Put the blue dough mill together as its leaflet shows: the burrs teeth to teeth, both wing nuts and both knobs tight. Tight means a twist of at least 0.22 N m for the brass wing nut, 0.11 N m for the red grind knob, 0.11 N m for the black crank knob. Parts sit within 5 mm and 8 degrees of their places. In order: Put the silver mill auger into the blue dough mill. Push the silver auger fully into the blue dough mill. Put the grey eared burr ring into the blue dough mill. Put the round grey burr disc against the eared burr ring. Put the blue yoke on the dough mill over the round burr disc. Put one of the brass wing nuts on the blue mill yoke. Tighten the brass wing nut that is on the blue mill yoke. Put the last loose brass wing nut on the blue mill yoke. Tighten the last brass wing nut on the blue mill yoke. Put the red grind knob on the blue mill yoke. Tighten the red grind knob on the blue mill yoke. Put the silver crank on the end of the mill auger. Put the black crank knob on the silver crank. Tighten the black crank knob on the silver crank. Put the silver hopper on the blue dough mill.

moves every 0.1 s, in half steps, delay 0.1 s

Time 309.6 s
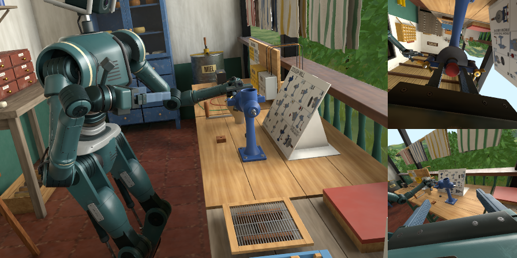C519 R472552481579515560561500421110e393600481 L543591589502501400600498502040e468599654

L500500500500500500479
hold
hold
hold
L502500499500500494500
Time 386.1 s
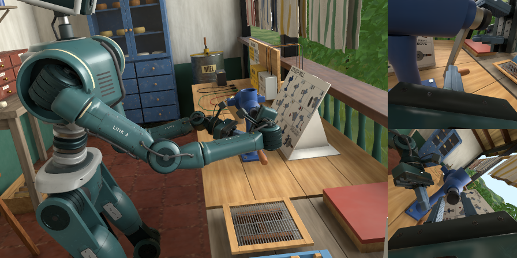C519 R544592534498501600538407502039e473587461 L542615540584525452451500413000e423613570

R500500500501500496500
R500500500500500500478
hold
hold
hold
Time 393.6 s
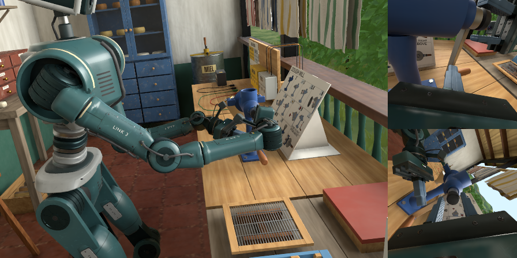C519 R544592534498501600526403501039e473587461 L542615540584525452451500413000e423613570

hold
hold
hold
hold
hold
R500504500500500525500
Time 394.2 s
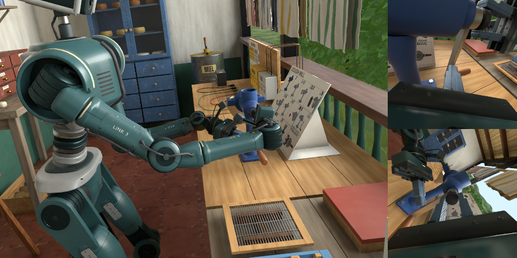C519 R544592534498501600526403501029e473587461 L542615540584525452451500413000e423613570

R500504500498500566500
R500504500498500597500
R499504498498500610500
R499504498498500612500e500500500
R500504500498500612500
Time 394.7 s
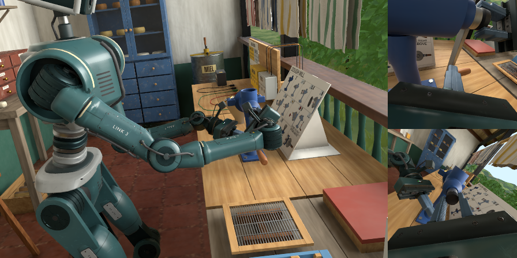C519 R544592534498501600581441502029e473587460 L542615540584525452451500413000e423613570

R500504500498500612500
R500502500498500612500
R502502499498500612500
R502502499498500612500
R502502499498500612500
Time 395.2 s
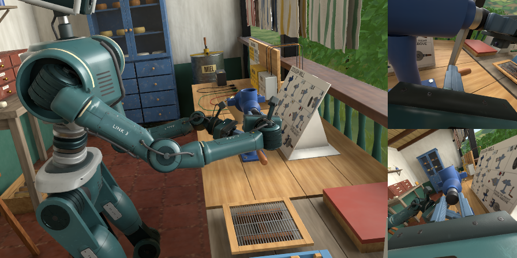C519 R544592534498501600594535502029e474586459 L542615540584525452451500413000e423613570

R502502499498502612500
R502504499500502611500
R502504499498502612500e500502500
R504504499498500612500
R504504499498500612500
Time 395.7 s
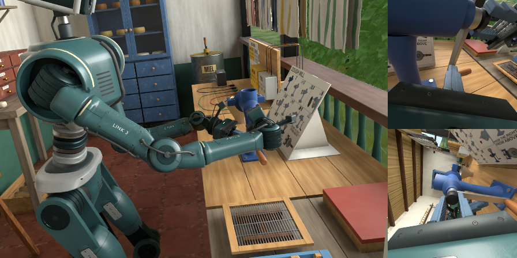C519 R544592534498501600533594500029e474586458 L542615540584525452451500413000e423613570

R504506499498502612500
R504506499499502614500
R502506499499500614500
R502506499499500614500
R502506499498500591500
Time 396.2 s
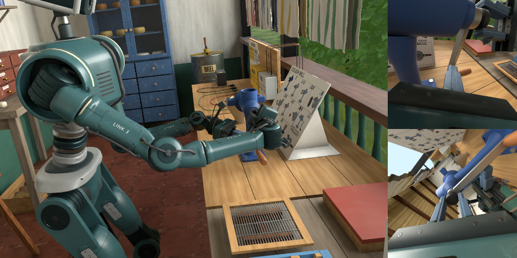C519 R544591534498501600433574498028e475585456 L542615540584525452450500413000e423613570

R502508499499500549500
R500508500499500517500
hold
hold
R500508500498500528500
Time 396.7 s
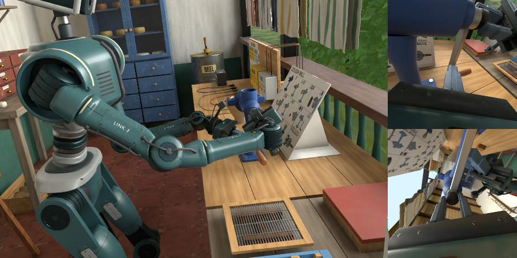C519 R544591534498500600414551498028e475584455 L542615540584525452450500413000e423613570

R500508500498500547500
R500508500498500539500
hold
hold
hold
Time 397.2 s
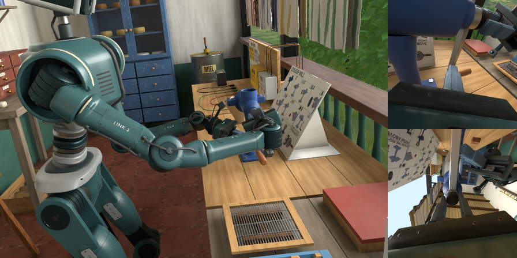C519 R544591534498500600405532498028e475584455 L542615540584525452450500413000e423613570

R501508497
R501506496
R500506494
R501506491
R501506489
R500506487
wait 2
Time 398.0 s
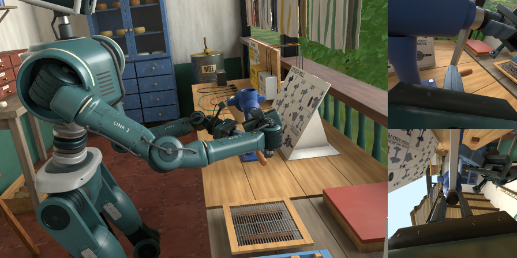C519 R544591533498500600405531498028e475584454 L542615540584525452451500413000e423613570

hold
R501506491498500501514
hold
hold
hold
R499500498 L498498501
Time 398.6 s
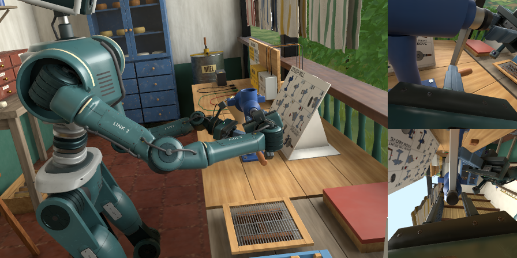C519 R544592532498501600405531498042e475584453 L542615540584525452451500413000e423613570

R500500485 L493498504
R500500468 L482496510
R500498454 L473494513
R501500449 L461492515500500500540
R501500451e493504479 L449492517
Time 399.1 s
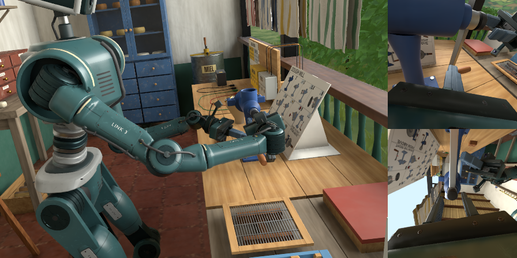C519 R544592525498501600405531498042e474584450 L538614542584525452451500413000e420613571

R501500464 L438492518
L434490517
L440492515
R500500500 L451494512
L469496508
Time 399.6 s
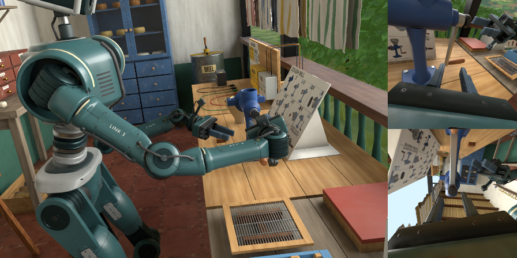C519 R545592519498501600405531498042e473585447 L523612546584525452451500413040e405613574

L486498502
hold
L500500500
hold
R497498497499500496500 L499498511503500501500
R493496490496500489500 L499496530504498505500
